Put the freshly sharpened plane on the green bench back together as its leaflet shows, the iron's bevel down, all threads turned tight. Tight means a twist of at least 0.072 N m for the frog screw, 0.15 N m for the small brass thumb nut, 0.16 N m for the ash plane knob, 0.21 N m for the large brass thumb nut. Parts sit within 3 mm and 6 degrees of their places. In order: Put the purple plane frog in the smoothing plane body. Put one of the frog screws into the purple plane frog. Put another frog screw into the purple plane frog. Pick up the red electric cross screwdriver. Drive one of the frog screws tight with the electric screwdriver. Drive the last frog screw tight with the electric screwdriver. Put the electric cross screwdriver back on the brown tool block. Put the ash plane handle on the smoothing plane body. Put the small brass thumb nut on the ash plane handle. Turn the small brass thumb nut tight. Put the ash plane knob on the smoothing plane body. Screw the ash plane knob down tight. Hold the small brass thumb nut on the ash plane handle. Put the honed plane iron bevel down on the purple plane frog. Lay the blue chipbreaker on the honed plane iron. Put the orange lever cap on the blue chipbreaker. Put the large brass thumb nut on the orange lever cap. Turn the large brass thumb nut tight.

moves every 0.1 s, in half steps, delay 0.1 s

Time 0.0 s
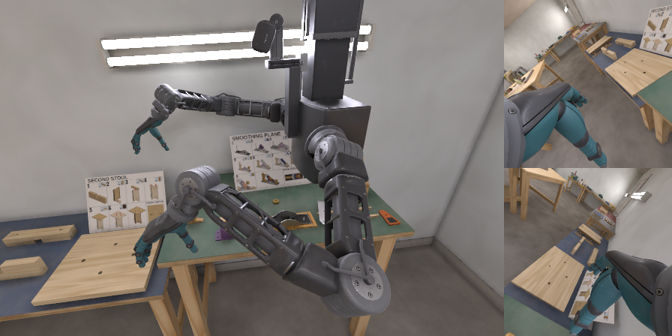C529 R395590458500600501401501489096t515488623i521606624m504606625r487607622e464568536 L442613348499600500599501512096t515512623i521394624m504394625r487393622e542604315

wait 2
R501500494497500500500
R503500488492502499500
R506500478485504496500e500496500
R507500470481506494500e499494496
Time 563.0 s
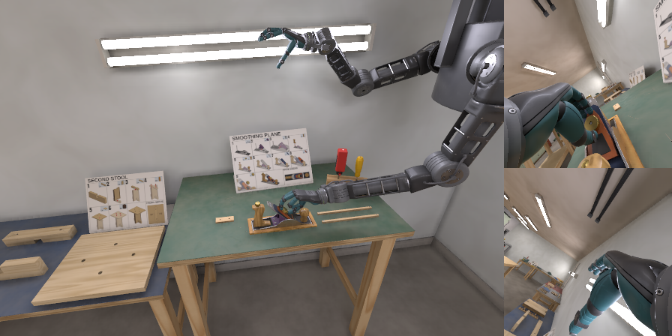C529 R518510489419557489444418492096t515488623i521606624m504606625r487607622e632551544 L528653437430571492570571509033t514477624i524429625m506429625r490460566e661604419

Lt501500500i500510500m500511500
Lt501496500i500502500m500502500
Lt501492499i499501499m500501499r500500498
Lt502488498i499501499m500500498r500500497e497502490
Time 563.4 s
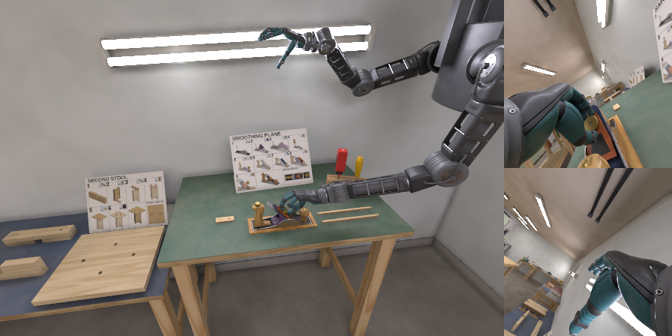C529 R518510489419557489444418492096t515488623i521606624m504606625r487607622e632551544 L528653437430571492570571508028t514477624i524433625m506434625r490460566e661604419

Lr500500497
Lt502489497i500505499m500504499r500500497
L496498501484516499500r500500497
L496496501455546497500t501489498r500500497
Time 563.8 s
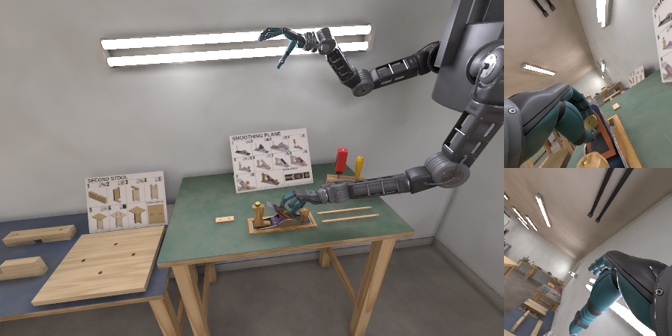C529 R518510490419557489444418492096t515488623i521606624m504606625r487607622e632551544 L528653437430571492571570508026t514474624i524433625m506434624r490460562e660605418

L496496501430572493500r500499497
L497496502418582491500r500499497
L496494505417586490500e457478390
L496494508417586490500e435460381
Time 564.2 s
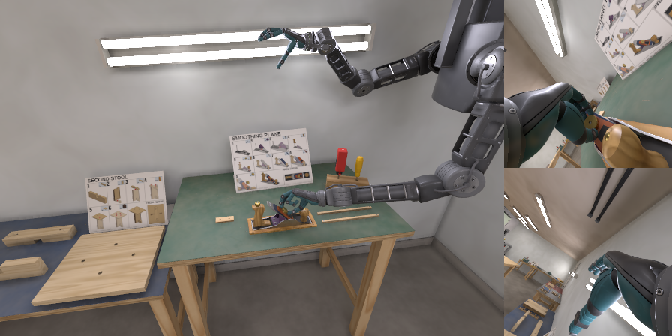C529 R518510489419557489444418492096t515488623i521606624m504606625r487607622e632551544 L528653437430570491562555444025t516475624i524434625m506435624r490459558e659604403

L498496507417586490500r500499499e414444382
L499498506417586490500t499487497m500501500
L498498504416586488500i499502500r500499499
L498498504418584487500r500499499
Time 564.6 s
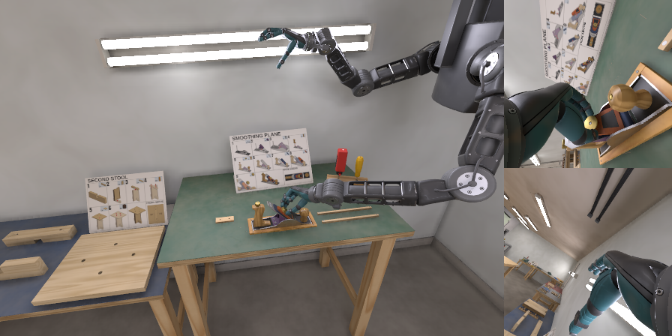C529 R518510489419557489444418492096t515488623i521606624m504606625r487607622e632551544 L528653437429570491517505402025t516475625i524435625m506435624r490458557e644595382

L499498506419584489500
L501500504419586489500i500503499
L501500504419586489500t498488497
L501500504418584487500
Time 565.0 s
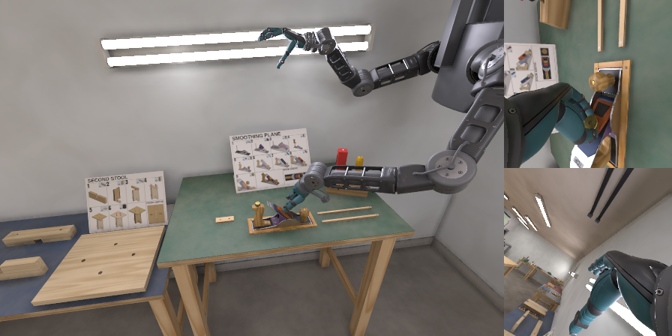C529 R518510489419557489444418492096t515488623i521606624m504606625r487607622e632551544 L527653437429570492461452422025t516474624i524434625m506435625r490457556e626583379

L501502504416584488500i499504499
L502502506416584488500
L504504505416584488500
L504504505416584488500
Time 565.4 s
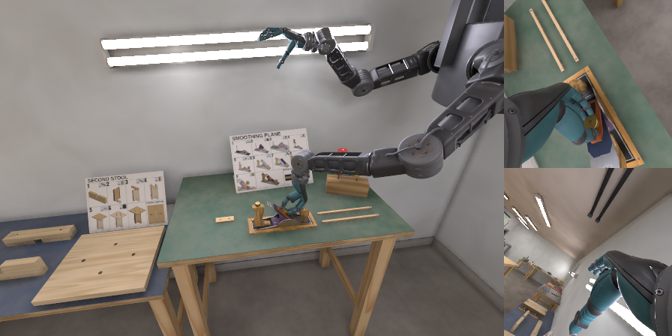C529 R518510489419557489444418492096t515488623i521606624m504606625r487607622e632551544 L527653437429570492430429492025t516474624i524433625m506434625r490457556e613576389

L502506503416584488500
L504506502418584487500
L504506502418584487500
L506508501416584488500
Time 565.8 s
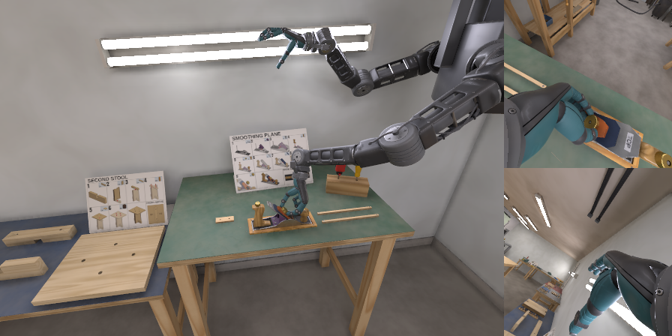C529 R518509489419557489444418492096t515488623i521606624m504606625r487607622e632551544 L527653437430571492444451567025t516474624i524433625m506434625r490457556e606572402

L506508501417584490500t497490497m500503499
L506508498419584489500
L506508498432570489500
L506508498458540494500e496496505
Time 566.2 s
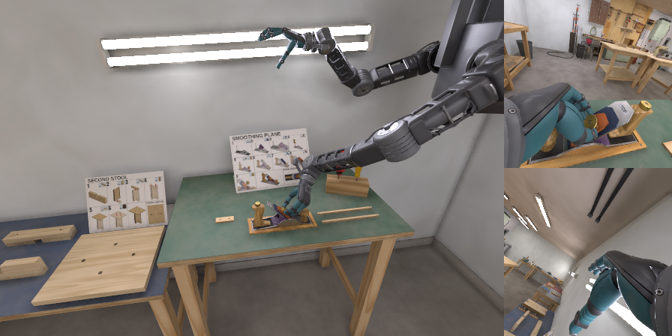C529 R518509489419557489444418492096t515488623i521606624m504606625r487607622e632551544 L527653438429571492492503600025t516473624i524433625m506434625r490457556e605572408

hold
hold
hold
L507504500t497494499i500503500m500502500
L509502498t500499500i500501500m500501500e496492498
